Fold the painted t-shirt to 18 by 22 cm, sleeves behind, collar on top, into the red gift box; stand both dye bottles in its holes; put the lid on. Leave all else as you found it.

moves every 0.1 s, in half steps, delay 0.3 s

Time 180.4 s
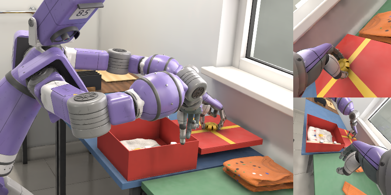C519 R535637569500600500524500597032t515523624i524570625m507571625r490540566e471600507 L572668672500600500401500488043t515482624i524425625m507424625r490458556e478615698

L500474500
L500472498
L502470498502500500500
L500468500
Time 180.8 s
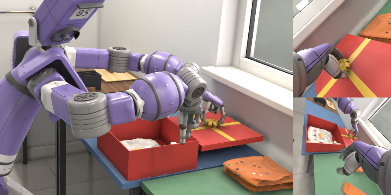C519 R535637569500600500524500597032t515523624i524570625m507571625r490540566e471600507 L572663672500600500401500488043t515482624i524425625m507424625r490458556e478611698

L500468500
L500464500
L496464496
L492462494502500500500
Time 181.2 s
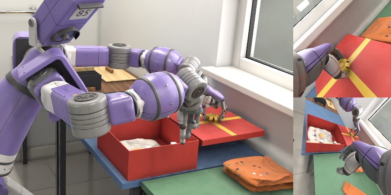C519 R535637569500600500524500597032t515523624i524570625m507571625r490540566e471600507 L572657672500600501401500488043t515482624i524425625m507424625r490458556e478608698

L486468492
L480476490
L472484486
L464490482e486486526
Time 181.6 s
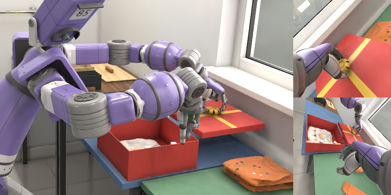C519 R535637569500600500524500597032t515523624i524570625m507571625r490540566e471600507 L571650671500600502401500488043t515482624i524425625m507424625r490458556e478605699

L460494480
L460496478
L458500478
L460500480
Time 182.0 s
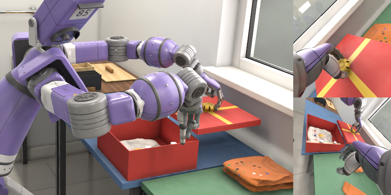C519 R535637569500600500524500597032t515523624i524570625m507571625r490540566e471600507 L565646668500600502401501488043t515482624i524425625m507424625r490458556e475602704

L460500480
L460500480
L460500478e492490512
L460500478
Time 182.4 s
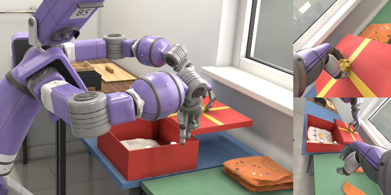C519 R535637569500600500524500597032t515523624i524570625m507571625r490540566e471600507 L556646663500600502401501488043t515482624i524425625m507424625r490458556e473602708

L460498478
L458500478
L458500480
L460500480
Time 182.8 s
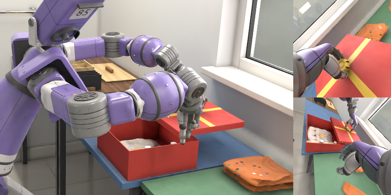C519 R535637569500600500524500597032t515523624i524570625m507571625r490540566e471600507 L548647659500600502401501488043t515482624i524425625m507424625r490458556e471601711

L460500478
L460500478
L462500480e498494502
L462500480e498492502
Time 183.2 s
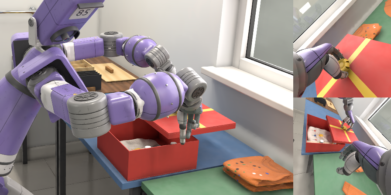C519 R535637569500600500524500597032t515523624i524570625m507571625r490540566e471600507 L539647654500600502401501488043t515482624i524425625m507424625r490458556e470601713

L462500480e498492502
L462498480
L462498480
L464500480
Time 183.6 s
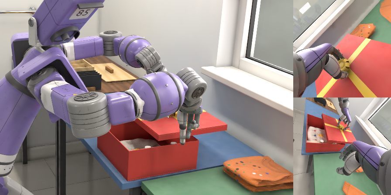C519 R535637569500600500524500597032t515523624i524570625m507571625r490540566e471600507 L531647650500600502401500488043t515482624i524425625m507424625r490458556e469600713

L466500482
L466500482
L468500482
L468500484
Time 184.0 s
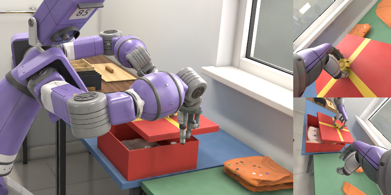C519 R535637569500600500524500597032t515523624i524570625m507571625r490540566e471600507 L523647646500600502401500488043t515482624i524425625m507424625r490458556e470600713

L468500484
L468502484e504490492
L470504484
L472504486
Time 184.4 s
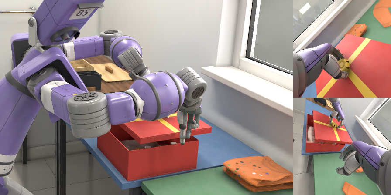C519 R535637569500600500524500597032t515523624i524570625m507571625r490540566e471600507 L516647642500600502401500488043t515482624i524425625m507424625r490458556e470600712

L480506490
L488508494
L494512496
L498516498
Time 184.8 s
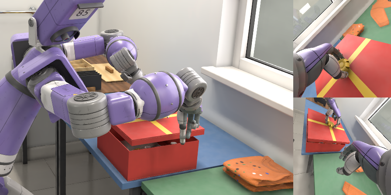C519 R535637569500600500524500597032t515523624i524570625m507571625r490540566e471600507 L510648639500600502401500488043t515482624i524425625m507424625r490458556e471599710

hold
hold
hold
L500502502
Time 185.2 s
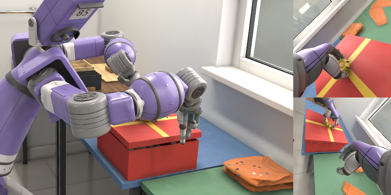C519 R535637569500600500524500597032t515523624i524570625m507571625r490540566e471600507 L509651638500600502401500488043t515482624i524425625m507424625r490458556e472600710

hold
L500504502500502502500
L502504502
hold
L500502500
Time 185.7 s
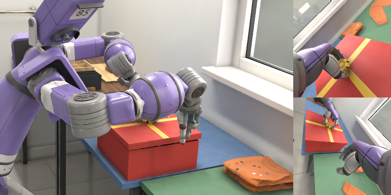C519 R535637569500600500524500597032t515523624i524570625m507571625r490540566e471600507 L509651639500600502401500489043t515482624i524425625m507424625r490458556e471601710

L500502500
Li500509499m499511497r500499500
hold
hold
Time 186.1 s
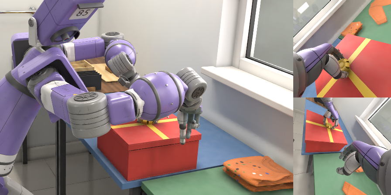C519 R535637569500600500524500597032t515523624i524570625m507571625r490540566e471600507 L509652639499600502401499489043t515482624i524425625m507424625r490458556e471601710

L500500500
L498502500
L498504500
L500506500500500498500
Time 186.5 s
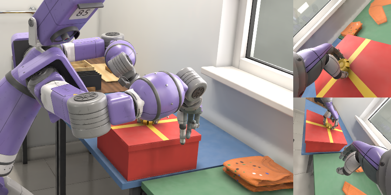C519 R535637569500600500524500597032t515523624i524570625m507571625r490540566e471600507 L509652639499600502401499489043t515482624i524425626m506424625r490457556e471601710

L500506500
L500506500
L500506500
L500508500
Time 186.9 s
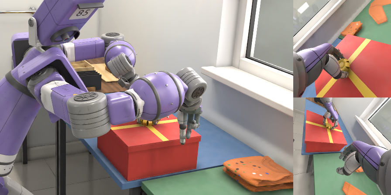C519 R535637569500600500524500597032t515523624i524570625m507571625r490540566e471600507 L509653639500600502401500489043t515482624i524425626m506424625r490457556e471602711

L500508500
L500508500
L500506500
L500506500
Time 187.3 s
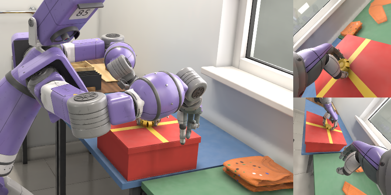C519 R535637569500600500524500597032t515523624i524570625m507571625r490540566e471600507 L509655639500600502401500489043t515482624i524425626m506424625r490457556e471603711

L500506500
L500506500
L500504500
L500504500
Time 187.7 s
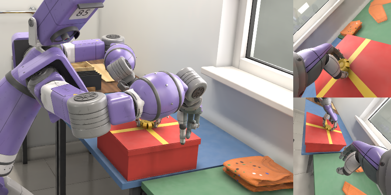C519 R535637569500600500524500597032t515523624i524570625m507571625r490540566e471600507 L509656639500600502401500489043t515482624i524425626m506424625r490457556e471604711

hold
hold
L500502500
hold
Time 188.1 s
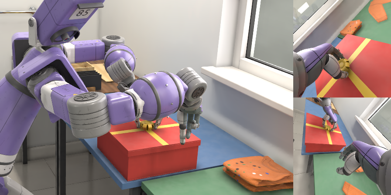C519 R535637569500600500524500597032t515523624i524570625m507571625r490540566e471600507 L509657639500600502401500489043t515482624i524425626m506424625r490457556e471605711

L500504500
hold
L500506500
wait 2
L498504500t501484497i499507499m500508498
L498500500t500495499i500503499m500503499
Lt500501500i500499500m500499500
Lt500501500i500499500m500499500
Lt500501500i500498500m500498500
Lt500502500i500497500m500498500
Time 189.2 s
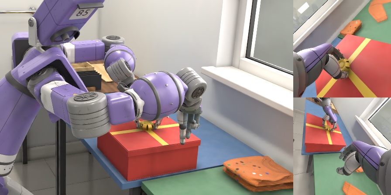C519 R535637569500600500524500597032t515523624i524570625m507571625r490540566e471600507 L509657639500600502401500489046t515484624i524424625m506423625r490457556e471605711

Lt500505500i500494500m500495500r500501501
Lt500510500i500490500m500490500r500501505
Lt500514500i500486500m500486500r500503506
Lm500490500r500502507
Li499495500r500501505
Lt500502500
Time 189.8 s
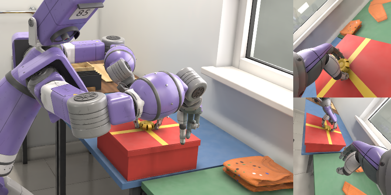C519 R535637569500600500524500597032t515523624i524570625m507571625r490540566e471600507 L509658639500600502401500489062t515491624i524415626m506414626r490458559e471605710

Rt500496500i500505500m500504500 L500494500t500504500i500496500m500496500r500500502
Rt500490500i500510500m500510500 L500482500498500500500t500509500i500491500m500490500
Rt500485500i500515500m500514500 L500468500t500512499m500487500e496476506
Rt500483500i500517500m500517500 L500462502498498500500i500492498
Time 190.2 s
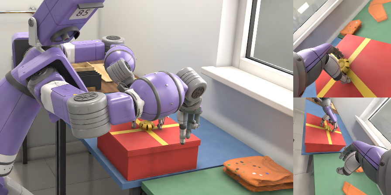C519 R535637569500600500524500597032t515523624i524570625m507571625r490540566e471600507 L509657639500600502401500489078t515500624i524407626m506407626r490460565e471605710

Rt500482500i500517500m500517500 L500456504498498500500
Rt500482500i500517500m500518500 L498450506i500497499
Rt500484498m500516499 L494446510
Rt500491498i500509498 L490448516
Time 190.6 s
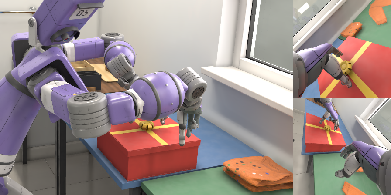C519 R535637569500600500524500597067t515506625i524588626m507588626r490540566e471600507 L509651639500600501401500489096t515511623i524397625m507394626r490460566e471600711

Rm500504500 L488452524
L486460532
L482466538500502500500e466480536
L476470548e456484546
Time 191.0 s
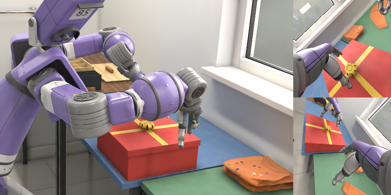C519 R535637569500600500524500597096t515489623i524603625m507606625r490540566e471600507 L507640642500600500401500488096t515512623i524394624m507393626r490460566e468595714

L472474556500502502500e448488550
R500500500 L468476564500502502500
L468480568500502500500
L468484566500504500500
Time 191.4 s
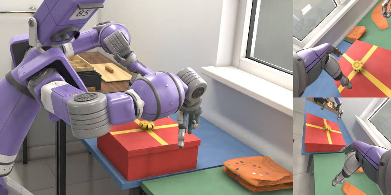C519 R535637569500600500524500597096t515488623i524603625m507606625r490540566e471600507 L503633651500600500401500489096t515512623i524394624m507393626r490460566e459592723

L468488566
L468492564
L470494560500502500500
L472496556500504500500
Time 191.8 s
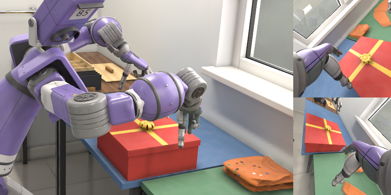C519 R535637569500600500524500597096t515488623i524604625m507606625r490540566e471600507 L496629665500600500400500492096t515512623i524394624m507393626r490460566e444593735

L472498556
L474498554500502502500
L474498552500502502500
L474498550502504500500
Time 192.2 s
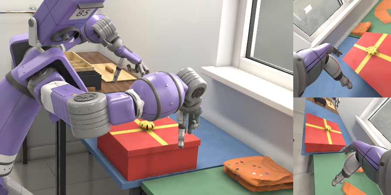C519 R535637569500600500524500597096t515488623i524604625m507606625r490540566e471600507 L490627677500600500400500494096t515512623i524394624m507393626r490460566e428597742

L476498548
L478498544500502500500
L480500538
L482500536
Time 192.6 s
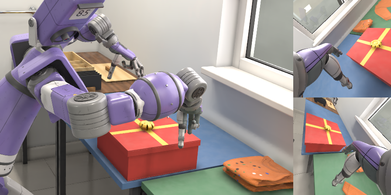C519 R535637569500600500524500597096t515488623i524604625m507606625r490540566e471600507 L484627688500600500400500496096t515512623i524394624m507393626r490460566e413600745

L486500528500502500500
hold
L498500504
hold
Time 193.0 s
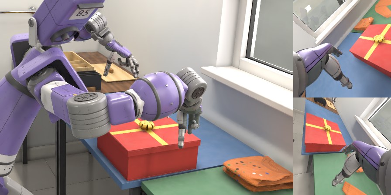C519 R535637569500600500524500597096t515488623i524604625m507606625r490540566e471600507 L480627696500600500400500497096t515512623i524394624m507393626r490460566e403602746

hold
hold
hold
hold
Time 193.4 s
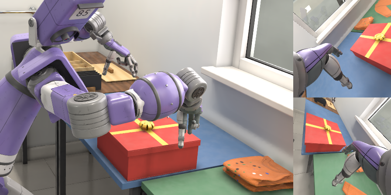C519 R535637569500600500524500597096t515488623i524604625m507606625r490540566e471600507 L480627697500600500400500497096t515512623i524394624m507393626r490460566e402602745

hold
hold
hold
hold
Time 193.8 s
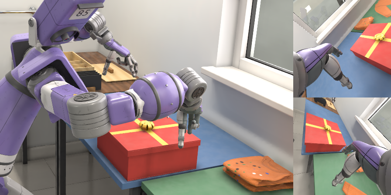C519 R535637569500600500524500597096t515488623i524604625m507606625r490540566e471600507 L480627697500600500400500497096t515512623i524394624m507393626r490460566e402602745

hold
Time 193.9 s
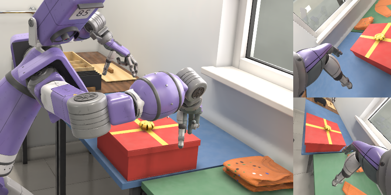C519 R535637569500600500524500597096t515488623i524604625m507606625r490540566e471600507 L480627697500600500400500497096t515512623i524394624m507393626r490460566e402602745

hold
hold
hold
hold
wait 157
done
